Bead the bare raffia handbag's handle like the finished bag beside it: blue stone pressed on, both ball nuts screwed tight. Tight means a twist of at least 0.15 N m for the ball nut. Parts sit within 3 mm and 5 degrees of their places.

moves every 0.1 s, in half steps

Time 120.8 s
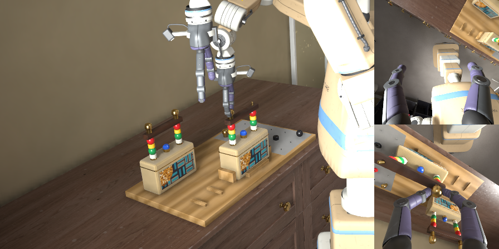C523 R517653627500600500463500407019t500482645i500518646e556566660 L500598532500600500520500598126t500575646i500426647e553533497

R502496498500618500500
R502496498500618500500e498500498
R504496498500616500500
R504496496500616500500e496506500
R502496498500612500500t500511496i500483493
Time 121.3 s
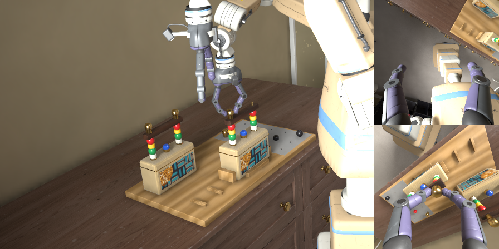C523 R517653627500600500401500490019t500482645i500518646e556567661 L500598532500600500520500598126t500575646i500426647e553533497

R502496498500574500500t500504499i500494498
R502496498500524500500t500499500i500501500
R502496498500458500500t500497500i500503500
R504496496500406500500t500496500i500504500
R504496498500386502500e504484490
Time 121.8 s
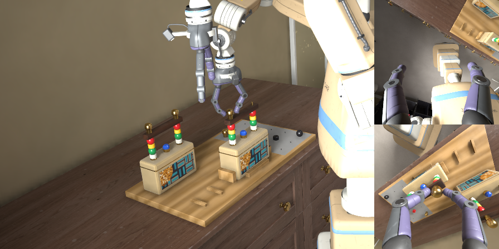C523 R517653627500600500406500466027t500478645i500521646e556567661 L500598532500600500520500598126t500575646i500426647e553533497

R502498498500384500500t500499500
R502498498500384500500t500499500i500502500
R502498498500380500500t500498500e502484488
R502498498500380500500t500498501
R502496498500384500500i500501500
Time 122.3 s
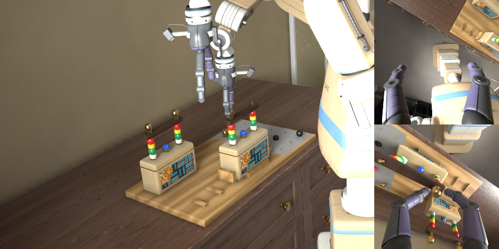C523 R517653627500600500488500401032t500476646i500524646e557562658 L500598532500600500520500598126t500575646i500426647e553533497

R502496498500382500500
R502496498500382502500
R504498498500382502500
R504498500500384500500
R502498500500382500500e494508500
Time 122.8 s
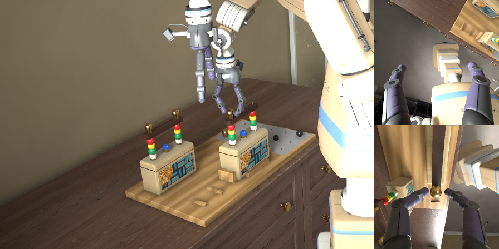C523 R517653627500600500583500444032t500475646i500524646e559560657 L500598532500600500520500598126t500575646i500426647e553533497

R502496498500380500500
R502498498500380500500e496506500
R502496498500380500500
R502498498500382500500e496502498
R502496498500382502500e496504500
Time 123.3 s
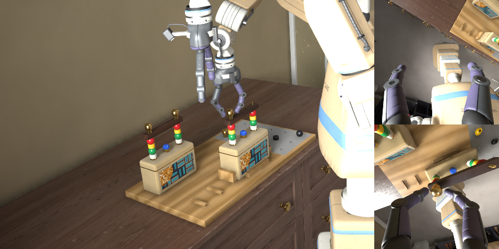C523 R517653627500600500586500551032t500475646i500524646e558560657 L500597532500600500520500598126t500575646i500426647e553533497

R502498498500384502500
R502498500500384500500e498502498
R502496500500382500500
R502496498500380500500e496504500
R504498498500380500500
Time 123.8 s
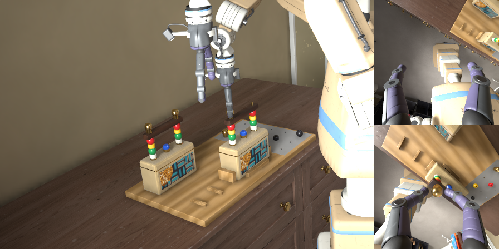C523 R517653627500600500505500600032t500475646i500524646e558560657 L500598532500600500520500598126t500575646i500426647e553533497

R504498498500380500500
R502496498500384500500
R502498498500390500500t500506500i500494500
R502498498500430500500t500512500i500488500
R502496498500470500500t500509500i500491500
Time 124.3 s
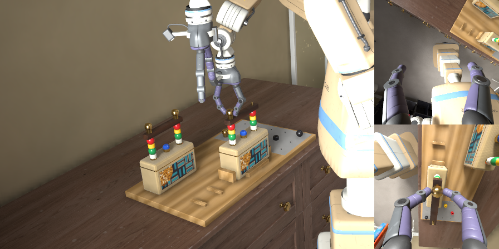C523 R517653627500600500420500561023t500481646i500521647e559558655 L500598532500600500520500598126t500575646i500426647e553533497

Rt500503498i500494498
R502498498t500507495i500485493
Rt500514493i500477489
hold
R502496498500508502500t500520491i500472486
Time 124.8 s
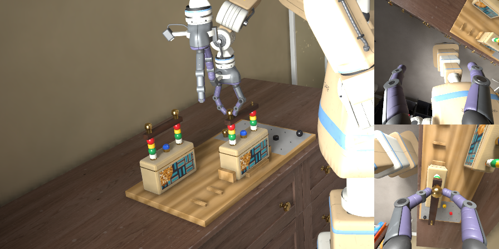C523 R517653627500600500419500559019t500482645i500518646e559558655 L500598532500600500520500598126t500575646i500426647e553533497

R502496498500546502500t500532482i500456471
R504496498500588500500t500539475i500448459
R504496498500610500500t500538475i500448458
R502496498500614500500i500447458
R502496498500612500500
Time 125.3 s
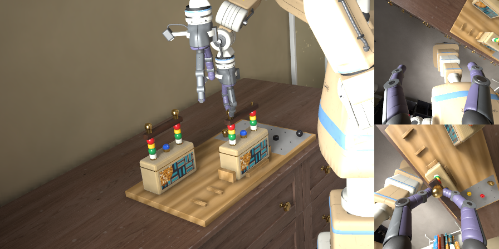C523 R517653627500600500481500598017t500484645i500518646e558561658 L500598532500600500520500598126t500575646i500426647e553533497

R504496498500612500500
R504494498500612500500
R504496500500614500500e494510502
R502496500500612500500
R502496498500612500500
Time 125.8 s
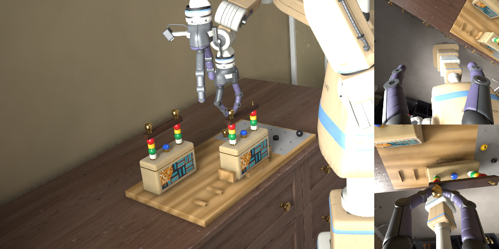C523 R517653627500600500582500557017t500484645i500518646e557565660 L500598532500600500520500598126t500575646i500426647e553533496

R504496498500610500500
R504496498500614500500e498500496
R502496498500612500500
R504496498500614500500e496504496
R502496498500612500500e498496494
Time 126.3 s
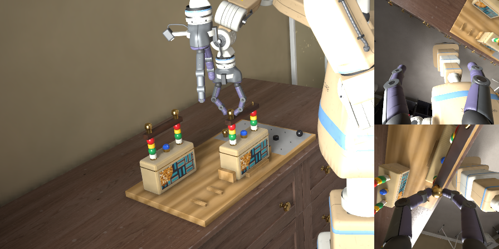C523 R517653627500600500590500456017t500484645i500518646e556567661 L500598532500600500520500598126t500575646i500426647e553533497

R502496498500608500500
R502496498500582500500
R502496498500558500500
R502496496500544500500e498496494
R502494496500542500500e502486488
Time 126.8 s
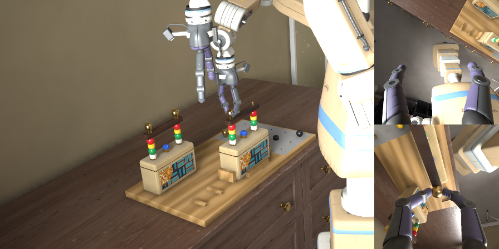C523 R517654627500600500548500413017t500484645i500518646e556567661 L500598532500600500520500598126t500575646i500426647e553533497

R502496498500542500500
R502496498500544500500
R502496498500544500500
R502496498500542500500
R504494496500542500500
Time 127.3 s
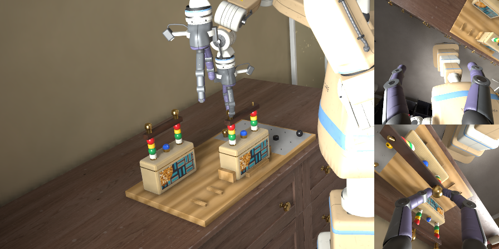C523 R517654627500600500511500401017t500484645i500518646e556567661 L500598532500600500520500598126t500575646i500426647e554533497

R504496496500540500500
R502496498500530500500e496498494
R502496498500520500500
R502496496500516500500
R502496496500514500500e500494494
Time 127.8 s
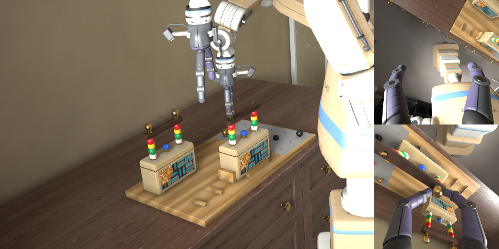C523 R517654627500600500484500401017t500484645i500518646e556567661 L500598532500600500520500598126t500575646i500426647e553533497

R502496498500516500500
R502496498500516500500
R502496496500514500500e498496494
R502496496502514500500
R502496496502516500500
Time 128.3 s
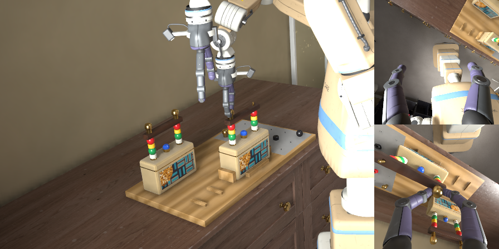C523 R517654627500600500471500404017t500484645i500518646e557565660 L500598532500600500520500598126t500575646i500426647e553533497

R502496496500516500500
R502496498500514500500
R502496498500516500500
R502496496500526500500
R502496496500538500500
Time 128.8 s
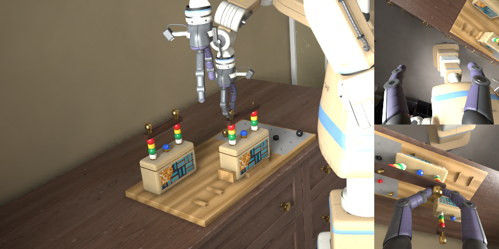C523 R517654627500600500456500410017t500484645i500518646e556566661 L500598532500600500520500598126t500575646i500426647e553533497

R502496496500542500500
R502496498500542500500e498500498
R502496498500498500500
hold
hold
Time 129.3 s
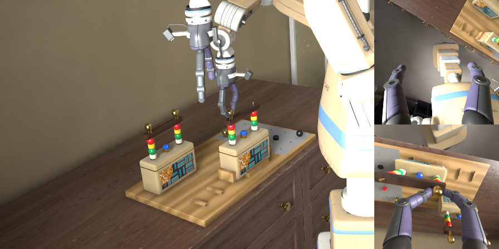C523 R517654627500600500444500417017t500484645i500518646e556566661 L500598532500600500520500598126t500575646i500426647e553533497

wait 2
Rt500534479i500450463
R500496498t500517493i500473488
R482494508502496500500t500499500i500500501
R464496524502488500500t500498500i500502500
R462514548500472502500t500497500i500505500
R468536572500454502500t500495500i500507500
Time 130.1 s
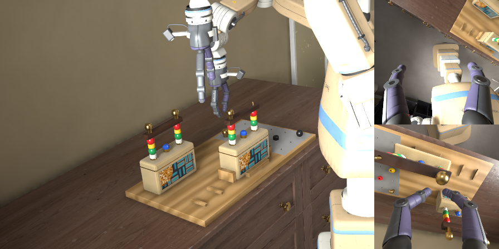C523 R511655633500600500453500412022t500481645i500520646e555568660 L500598532500600500520500598126t500575646i500426647e553533497

R484546586500444500500i500505500
R500546588502440502500t500495500i500503500e510534536
R510546590502434502500t500498500e516538542
R514546590500430502500e516542542
R514542588500430500500e516544538
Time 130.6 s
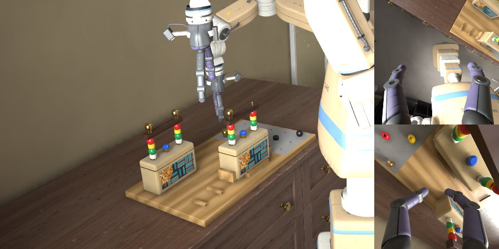C523 R510669660500600499515499401034t500475646i500525646e559577670 L500597532500600500520500598126t500575646i500426647e554533496

R516542588502430502500e516544534
R518544590502428502500e516544530
R516542588502428502500e512546524
R516542588502430500500e508546518
R516544588502434500500e500550510
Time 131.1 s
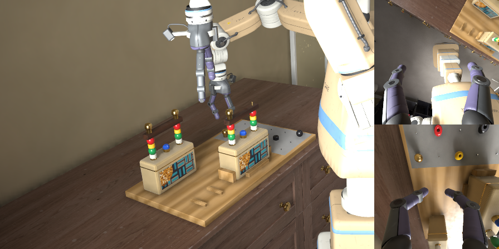C523 R513681682500600499568499427034t500475646i500525646e563589679 L500598533500600500520500598126t500575646i500426647e553533496

R514544586502438502500e492552502
R510544580502444502500e482552490 Le494502506
R508538564502458500500e474546480
R504528546502470500500e470544476
R500508522502484502500e484524482
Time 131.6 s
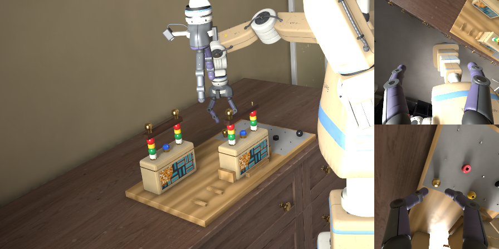C523 R515693703500600499594499465034t500475646i500525646e559601677 L500597533500600500521500598126t500575646i500426647e553533496

hold
hold
hold
R502516496
R504536496
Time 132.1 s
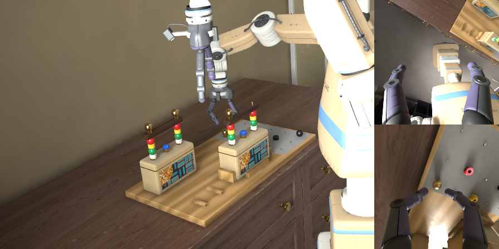C523 R515696703500600500594500466034t500475646i500525646e559603676 L500598532500600500520500598126t500575646i500426647e553533496

R504542496
R502536496t500505500i500495500
R502524496t500501500i500498500
R504512496t500506499i500491498
Rt500504500i500496500
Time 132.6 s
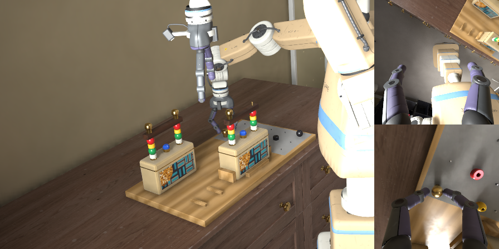C523 R514704703500600500594500466027t500477645i500521646e557610673 L500598532500600500520500598126t500575646i500426647e553533496

Ri500496501
Rt500499501i500501501
Rt500504498i500490496
R504492494500498500500t500511496i500481492
R512472484500486500500t500515494i500478490
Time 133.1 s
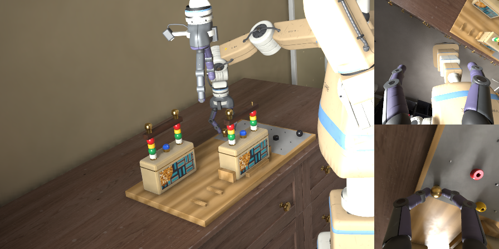C523 R515703703500600500595500467020t500481645i500517645e557610673 L500598533500600500520500598126t500575646i500426647e553533497

R518444470500470500500i500481492
R528424454500452500500t500516494i500480492
R536416440500438500500t500515494
R536414434498430500500
R536410432498424498500i500479491
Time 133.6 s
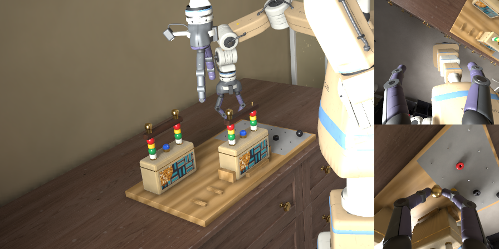C523 R522683690499600500598501520019t500482645i500517646e571593685 L500598532500600500520500598126t500575646i500426647e553533496

R536412434498422498500
R536416436498422498500
R536414436498420498500
R536414436500422498500e520444492
R536414434500422496500e516434484
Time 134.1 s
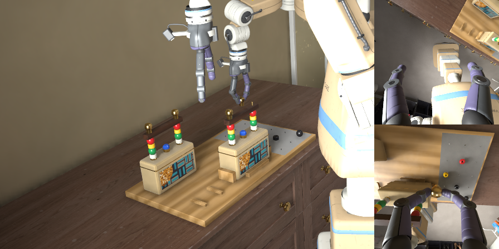C523 R532660673498600501559501581019t500482645i500517645e582579687 L500598533500600500520500598126t500575646i500426647e553533497

R538418428500424496500e514432478
R534430420498430496500e508442476
R532446414498436496500e498456476
R522468422498450498500e488470478
R512486436498466498500
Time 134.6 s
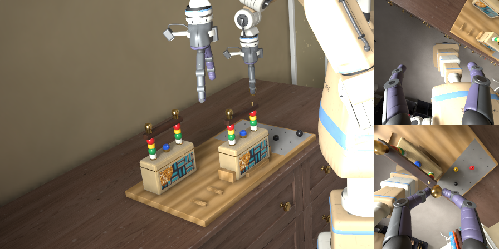C523 R539647653499600501506500600019t500482645i500517645e584565682 L500598532500600500520500598126t500575646i500426647e553533497

R506496462498482498500
R502498486
hold
hold
hold
hold
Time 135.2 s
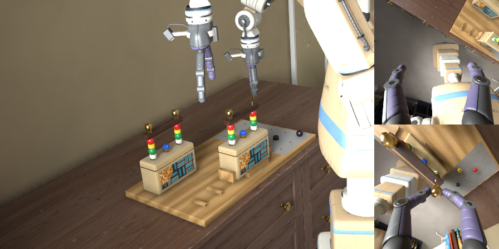C523 R539647651500600500501500600019t500482645i500517645e582564681 L500598533500600500520500598126t500575646i500426647e553533497

hold
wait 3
R500500496
R498504496
R494504496
R494504496
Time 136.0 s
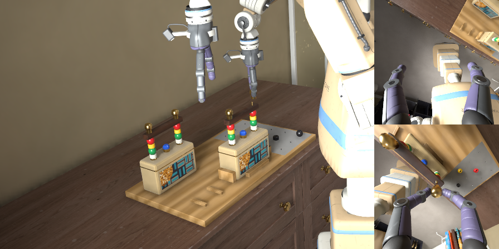C523 R539648650500600500501500600019t500482645i500517645e581564680 L500598532500600500520500598126t500575646i500426647e553533497

R494506496
R496506498
R498506498
R500506498
R502508496
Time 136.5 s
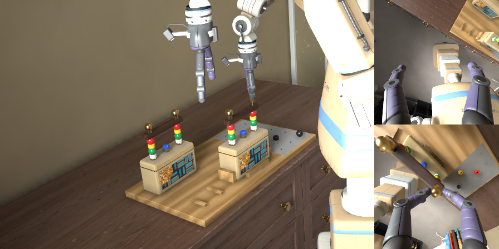C523 R537650650500600500501500600019t500482645i500517645e579566680 L500598532500600500520500598126t500575646i500426647e553533497

R502508496
R502508498
R502508498
R502506498
R502496498
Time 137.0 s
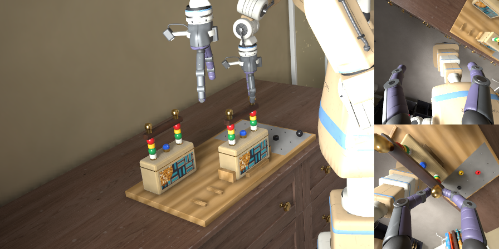C523 R537653650500600500501500600019t500482645i500518645e579567681 L500597532500600500520500598126t500575646i500426647e553533497

hold
hold
hold
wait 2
R502498496500546500500
R502498496500592500500
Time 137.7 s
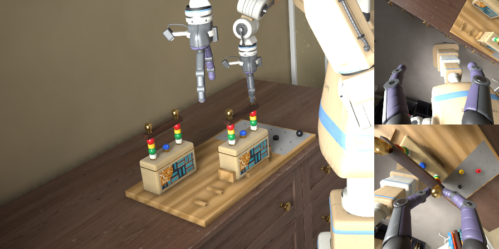C523 R537653650500600500514500599019t500482645i500518646e579567681 L500598532500600500520500598126t500575646i500426647e553533497

R502496498500610500500
R502496498500610500500e496502498
R502498498500612500500
R502498498500612500500
R502498498500610500500e496494494
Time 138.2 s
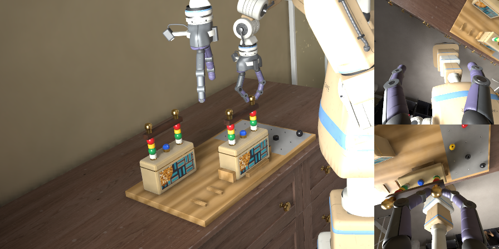C523 R537653650500600499588501548019t500482645i500517645e579569682 L500598532500600500520500598126t500575646i500426647e553533497

R502498498500612498500e498484490
R504496498500612500500
R504496498502612500500
R504498498500612500500
R504498498500610500500e494502498
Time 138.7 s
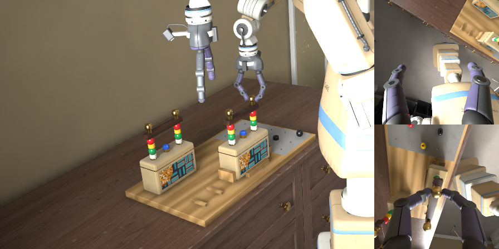C523 R537653650499600500579500439019t500482645i500517645e579568682 L500598532500600500520500598126t500575646i500426647e553533497

R504498498500612500500
R504498496500610500500
R504498496500610498500e496494494
R502498496500612498500e496486490
R502496496500612500500
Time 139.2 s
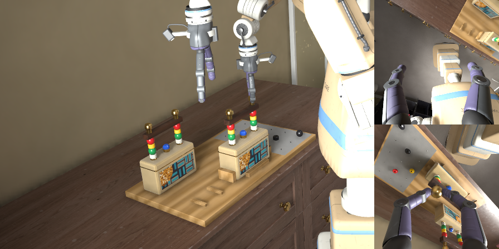C523 R537653650500600500487500401019t500482645i500517645e579567681 L500598533500600500520500598126t500575646i500426647e553533497

R502498496500610500500
R502498498500610500500e496502500
R502498498500612500500
R502498496500612500500
R502496496500612502500
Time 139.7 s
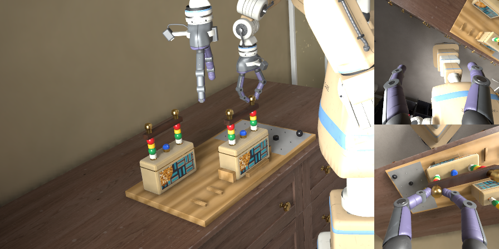C523 R537653650501600500408501460019t500482645i500517645e578568681 L500598532500600500520500598126t500575646i500426647e553533497

R502498496500612502500e498502500
R502498496500604500500t500511496i500484495
R502498496500566500500t500504499i500494499
R502498496500518500500t500499500i500501500
R502498496500458500500t500497500i500503500
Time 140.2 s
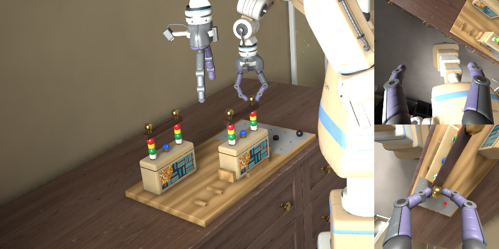C523 R537653650500600500405500530021t500481645i500519646e578569682 L500598532500600500520500598126t500575646i500426647e553533497

R502498498500408500500t500496500
R502496498500386500500i500502499e500490494
R502494498500382500500
R502494498500380500500t500498500i500502500
R502496498500382500500t500498501i500502501
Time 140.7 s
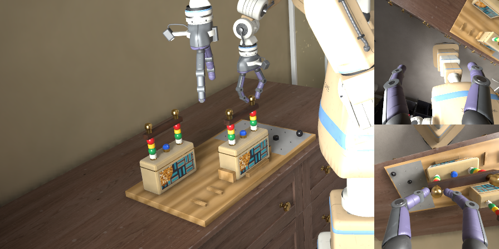C523 R538653650500600500423500436028t500477645i500522645e579568681 L500598532500600500520500598126t500575646i500426647e553533497

R500496498500382500500i500502501e498492496
R500496498500380500500
R502496498500382502500
R504498496500384502500i500501500e500494494
R502498496502384500500
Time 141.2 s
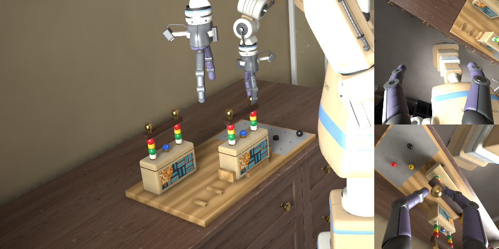C523 R537653650500600500523500403032t500475646i500524646e579566681 L500598533500600500520500598126t500575646i500426647e553533497

R502496498502382500500
R502496498500380500500
R502498498500382500500e500494496
R502498498500380500500
R502496496500380500500
